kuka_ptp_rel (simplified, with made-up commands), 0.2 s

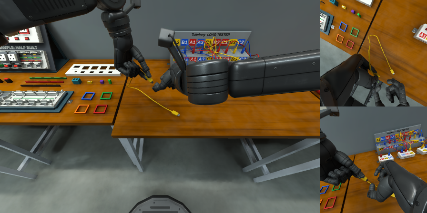R joints 129 32 -102 124 52 -68 147, 527 7 168, 30 64 -70, 90 -43 0, 15, tips 17 26 106, 17 68 107, 7 43 74, -10 41 66, -22 39 59. L joints 133 23 -106 75 126 -90 115, 546 49 185, -31 -66 -69, -28 -62 73, 0, tips 14 -36 125, 16 -54 126, 6 -45 63, -10 -42 56, -22 -42 51. Torso joints 139. Base. Head 0 36. Camera 198 0 427, 65 0 -76, 0 -100 0

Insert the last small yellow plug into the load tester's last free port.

R: PTP_REL {A1 0.01, A2 0.21, A3 0.02, A4 0.15, A5 0.00, A6 0.00, A7 -0.07}
R: GRIP(15.3)
L: GRIP(0.4)
